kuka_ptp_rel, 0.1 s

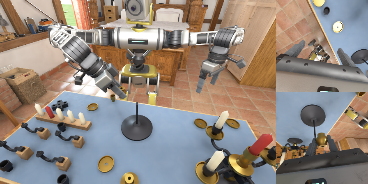R joints 104 24 -97 69 135 -80 111, 498 -30 195, -21 53 -82, -93 -36 1, 35. L joints 123 74 -110 114 -77 97 -100, 370 340 166, 0 0 -100, 66 -75 0, 110. Torso joints 352. Base. Camera 894 62 488, -81 -6 -59, -8 100 1

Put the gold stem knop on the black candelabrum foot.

R: PTP_REL {A1 0.68, A2 -1.30, A3 -0.72, A4 -1.32, A5 0.86, A6 0.24, A7 0.40}
R: GRIP(24.5)
L: PTP_REL {A1 0.07, A2 -0.05, A3 0.05, A4 -0.07, A5 0.08, A6 0.09, A7 -0.01}
